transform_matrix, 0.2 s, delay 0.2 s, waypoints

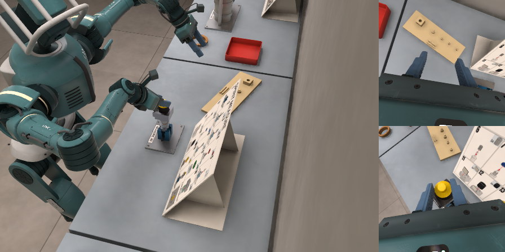R 382 69 183, 38 66 -65, 86 -51 0, 34. L 452 338 235, 58 4 -81, 6 -100 0, 60. Base. Camera 730 -926 1092, -18 69 -70, 97 25 1
right matrix: 0.332 0.862 0.383 0.382 0.561 -0.506 0.655 0.069 0.759 -0.003 -0.652 0.183; gripper: 0.034
left matrix: 0.812 0.063 0.580 0.452 0.052 -0.998 0.036 0.338 0.581 0.001 -0.814 0.235; gripper: 0.060
base: 0.000 0.000 0.000

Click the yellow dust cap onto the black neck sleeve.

right matrix: 0.333 0.862 0.382 0.378 0.556 -0.507 0.658 0.049 0.761 -0.007 -0.648 0.210
left matrix: 0.809 0.060 0.585 0.452 0.052 -0.998 0.031 0.338 0.586 0.006 -0.811 0.235
